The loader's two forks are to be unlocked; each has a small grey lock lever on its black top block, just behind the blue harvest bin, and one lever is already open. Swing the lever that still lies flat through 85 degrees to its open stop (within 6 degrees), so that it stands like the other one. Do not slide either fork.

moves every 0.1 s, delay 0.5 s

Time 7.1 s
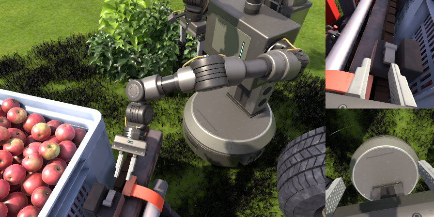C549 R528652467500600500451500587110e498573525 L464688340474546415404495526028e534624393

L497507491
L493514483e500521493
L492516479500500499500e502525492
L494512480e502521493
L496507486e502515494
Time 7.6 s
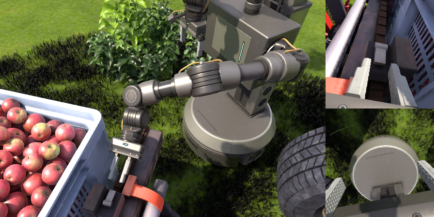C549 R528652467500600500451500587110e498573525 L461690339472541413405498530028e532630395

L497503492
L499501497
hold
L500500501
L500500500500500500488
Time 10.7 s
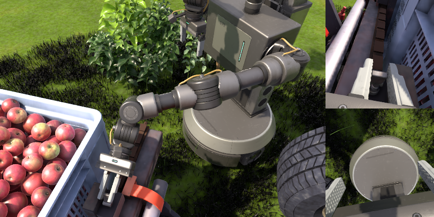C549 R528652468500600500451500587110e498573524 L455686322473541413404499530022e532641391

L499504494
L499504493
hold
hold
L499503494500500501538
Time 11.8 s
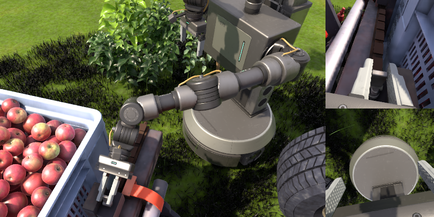C549 R528652468500600500451500587110e498573525 L454686321473541413405500530022e532642392

L514469525
L522469530
L525472531
L523480523
L517487516
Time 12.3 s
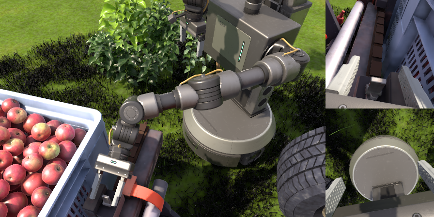C549 R528652467500600500451500587110e498573524 L454682320472541413405499530060e533638390

L509494508
L504498503
hold
hold
hold
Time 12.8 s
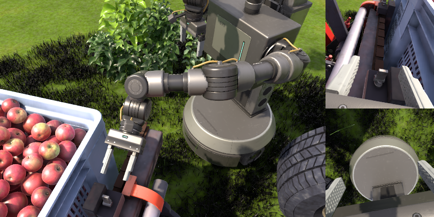C549 R528652467500600500451500587110e498573525 L465667334471540413405499531060e541620383

hold
hold
hold
hold
hold
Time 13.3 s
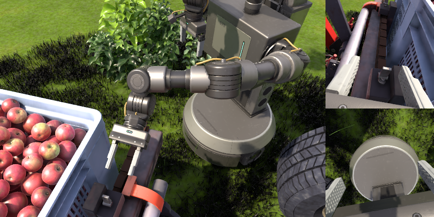C549 R528652467500600500451500587110e498573524 L467666335472541413405499531060e542619383

hold
hold
hold
hold
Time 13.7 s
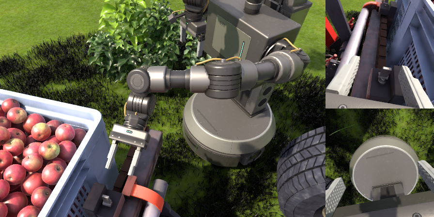C549 R528652467500600500451500587110e498573524 L467666335472541413405499531060e542619383

hold
hold
hold
L500500500
done
